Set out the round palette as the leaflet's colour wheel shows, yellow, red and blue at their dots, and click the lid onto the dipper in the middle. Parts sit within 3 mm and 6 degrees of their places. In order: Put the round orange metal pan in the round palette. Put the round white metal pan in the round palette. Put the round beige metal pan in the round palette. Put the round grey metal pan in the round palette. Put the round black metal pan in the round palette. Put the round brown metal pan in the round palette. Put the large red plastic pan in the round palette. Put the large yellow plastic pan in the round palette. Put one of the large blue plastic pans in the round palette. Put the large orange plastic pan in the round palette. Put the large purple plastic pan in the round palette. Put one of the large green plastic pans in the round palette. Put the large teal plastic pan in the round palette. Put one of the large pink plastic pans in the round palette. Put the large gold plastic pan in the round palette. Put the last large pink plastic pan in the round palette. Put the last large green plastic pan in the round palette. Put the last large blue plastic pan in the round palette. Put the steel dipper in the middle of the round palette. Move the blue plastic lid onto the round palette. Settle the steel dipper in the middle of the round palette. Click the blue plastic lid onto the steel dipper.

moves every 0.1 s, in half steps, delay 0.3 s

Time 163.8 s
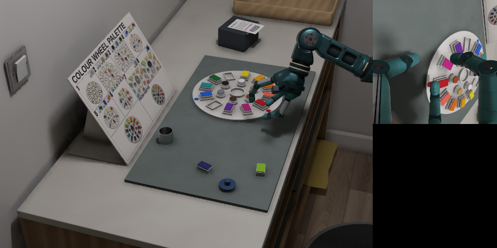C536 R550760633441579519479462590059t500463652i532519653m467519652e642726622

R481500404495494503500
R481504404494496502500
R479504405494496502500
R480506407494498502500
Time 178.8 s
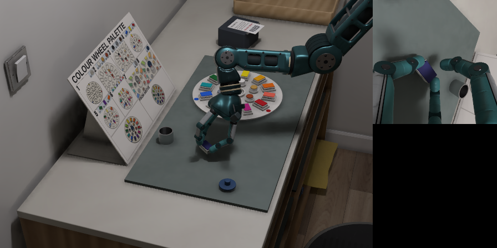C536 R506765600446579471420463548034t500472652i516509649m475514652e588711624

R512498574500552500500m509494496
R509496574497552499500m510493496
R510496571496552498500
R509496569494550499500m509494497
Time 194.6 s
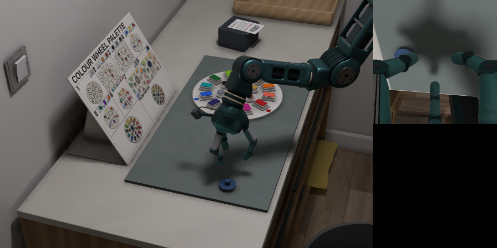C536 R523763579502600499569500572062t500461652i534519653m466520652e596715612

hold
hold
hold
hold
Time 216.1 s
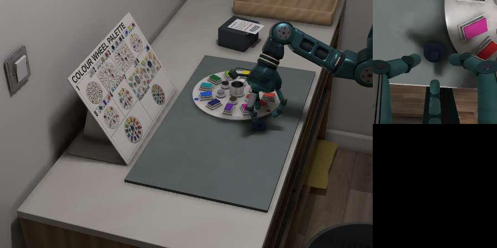C536 R550763631500600501569499572052t500465652i530517652m470517652e623725627

R494518502t500503499i495497498m506497498
R496522501t500501500i499499500m502499500
R497522499t500503501i497498501m504498501
R500520500t500503501i498499501
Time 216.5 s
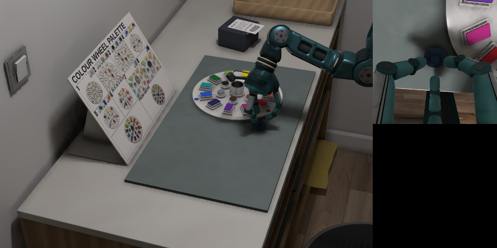C536 R548765631500600500569500572034t500475652i522513652m478513652e622725627

R500516500t500501500i498499500m503499499
R500510500t500506498i492495497m509495496
R500504500t500501500i499500500m500500499
Rm498501501
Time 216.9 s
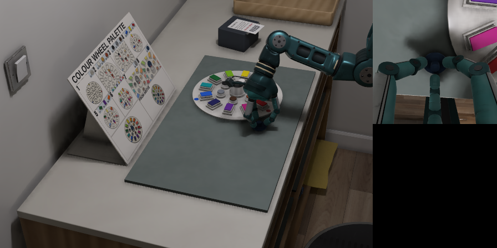C536 R547771631500600500569500572029t500477652i520512652m481511653e622725627

hold
hold
Rt500504500i497498500m503498500
R498500501m504498500
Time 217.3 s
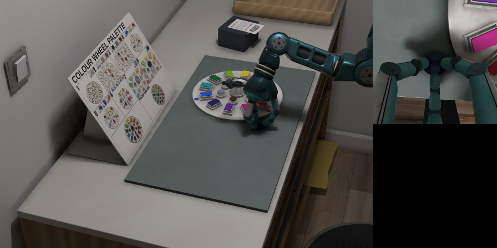C536 R547771631500600500569500572025t500479652i518510652m482510652e623725627

Rt500505500i496498500
R500500500t500505500i496498500m504498500
Rt500504500i496498500m504498500
Rt500505500i496498500m504498500
Rt500499500i496498500m501500500
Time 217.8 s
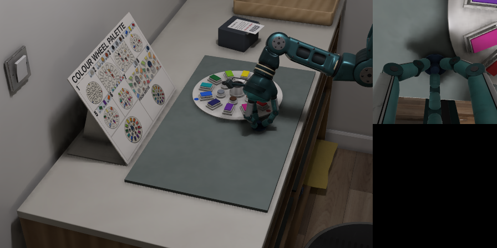C536 R547771631500600500569500572019t500483652i516509652m485509652e622725627

Rt500503499i497498499m504498498
Rt500507496i491495494m510494494
Rt500510495i489494493m512493493
hold
R500496500
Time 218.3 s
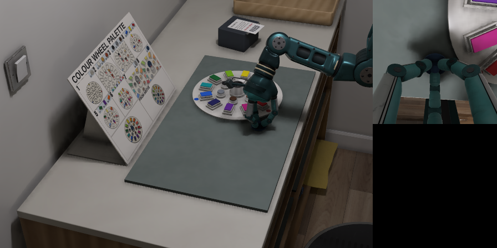C536 R547771631500600500569500572013t500485653i512507653m487508653e623725627

R499480503
R498462511
R490452536504498502500
R481450561505496504500
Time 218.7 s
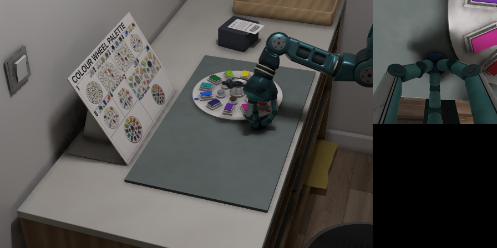C536 R547771631500600500569500572011t500487652i512507652m488507652e623725627

R476454579505494504500
R473462589506496501500
R473472591504498499500
R472482594
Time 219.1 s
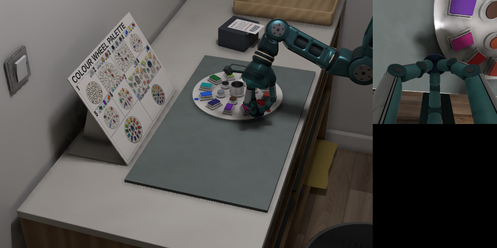C536 R545762638498600502568500573011t500487652i512507652m488507652e618724630

R472492594499502498500
R474502590496504498500
R480510577494504499500i489494494m512493494
R485512559494506499500t500510495i488493493m513492492
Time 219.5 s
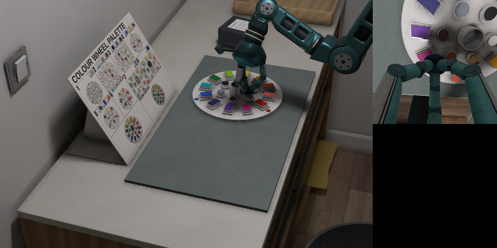C536 R539755658497600504567499575011t500487652i512507652m488507652e607720639

R491508530t500511494i486492491m515491491
R497502509t500512494i485492491m516490491
R500498500500500500500t500510495i488493493m513492493
Rt500508496i490495494m511493494
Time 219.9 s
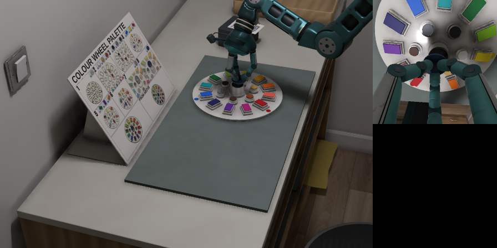C536 R535757675499600500569501572010t500487652i512507652m488507652e600713650

R499502498i490495495m511493494
R499510498502498499500m511493494
R499516498m511493494
R499516498
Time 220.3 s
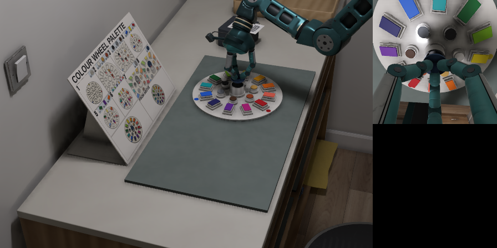C536 R534757676499600499570501572010t500487652i512507652m488507652e599713651

R499514498499500498500
R499512498
R500510500
R500510500
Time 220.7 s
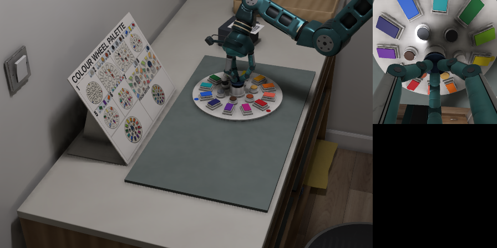C536 R534760676500600500569500572011t500487652i512507652m488507652e599713650

R500510500
R502514499t500509496i488493493m512492493
R500518500t500510495i487492492m514491492
R500520500t500511494i485492491m515490491
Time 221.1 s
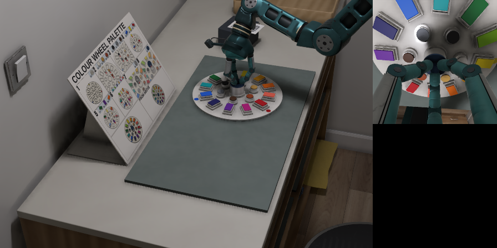C536 R534762676500600500569500572010t500487652i512507652m488507652e599713651

hold
Rt500512494
R499518498
hold
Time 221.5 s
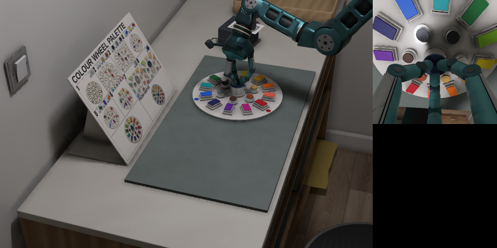C536 R534762676500600500569500572010t500487651i511507651m488507652e599713651

hold
R499510498
R499504498
R499498498
R502494499500500500500
R502492499
R500490500t500508496i490494495m511494494
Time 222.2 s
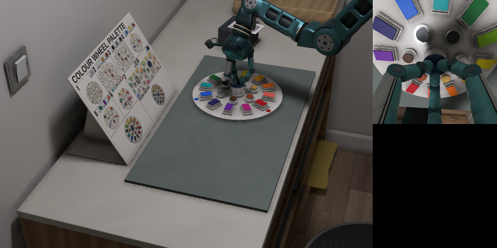C536 R534762676501600500569500572010t500487651i511507651m488507652e599713651

hold
hold
hold
R500502500
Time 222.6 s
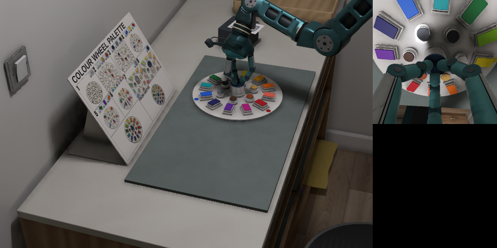C536 R534761676501600500569500572010t500487652i511507651m488507652e599713651

R502506499
R502506499
R500504500
hold
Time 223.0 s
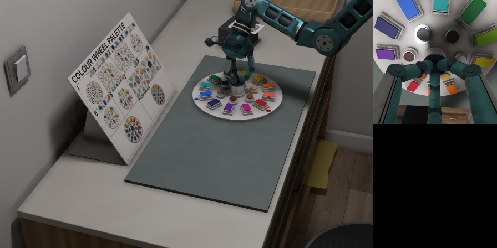C536 R534761676501600500569500572011t500487652i512507652m488507652e599713651

hold
hold
R499502498t500504498i495497497m506497497
Rt500501500i499500500m501500500
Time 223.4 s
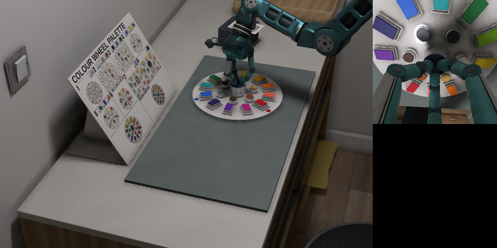C536 R534762676501600500569500572011t500487652i512507652m488507652e599713650

Rt500499500i501500500m499500500
R500500500t500498500i501501500m499501500
R500498500t500498500i502501500m498501500
R500494500t500497500i502501500m498501500
R500478500501498502500t500491500i508504500m493504500
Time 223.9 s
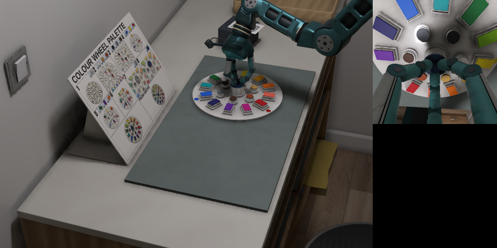C536 R534762676500600500569500572013t500486652i513508652m486508652e599713650

R501460502503496505500t500486500i512507500m488507500
R504456502511490509500t500482500i516509500m484509500
R507460503517484515500t500481500i517510500m483510500
R507460503520480518500t500486500i513508500m487508500
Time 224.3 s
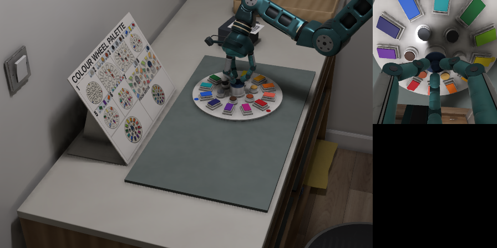C536 R534759676499600500568500573024t500480652i517510652m482510652e599713650

R508460504520480518500
R506460505522480519500
R506458505522480519500t500499500
R509458506522480519500
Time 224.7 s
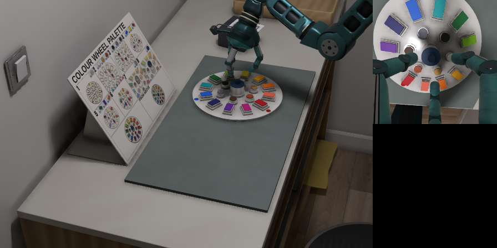C536 R535749677487598512559498581065t500459652i535520652m465520652e602715648

R507456507524480517500
R507456507524482517500
R506456505523484516500
R505464504519486514500
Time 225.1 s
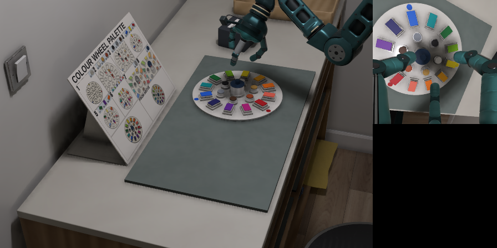C536 R536740678470592525547491588070t500457652i537521652m463522652e607718645

R503472505515490511500
R502484503509494506500
hold
hold
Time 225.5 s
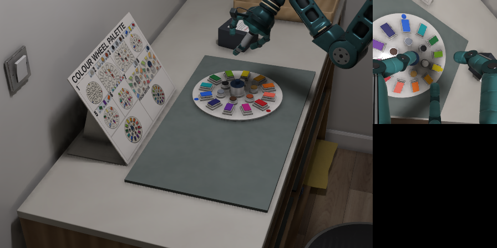C536 R537731680456583535538482591070t500457652i537521652m463522652e610720644

hold
hold
hold
hold
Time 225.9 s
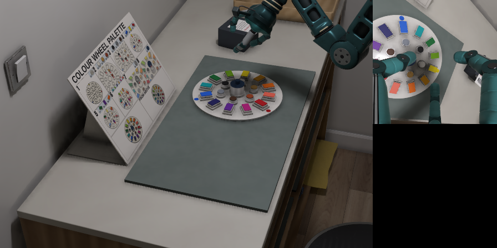C536 R537729680454581537536480591070t500457652i537521652m463522652e611720643

hold
hold
hold
hold
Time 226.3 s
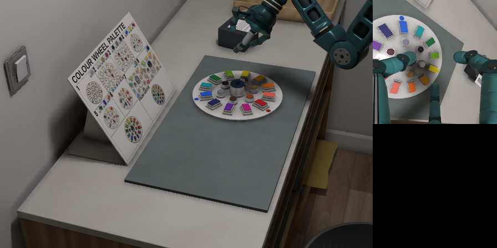C536 R537729680454581537537480591070t500457652i537521652m463522652e611720643

hold
hold
hold
hold
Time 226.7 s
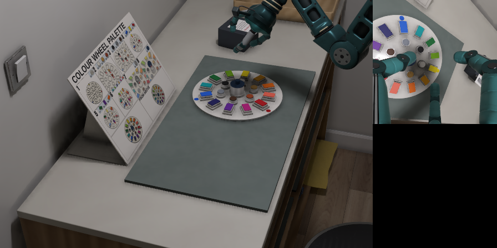C536 R537729680454581537537480591070t500457652i537521652m463522652e611720643

done
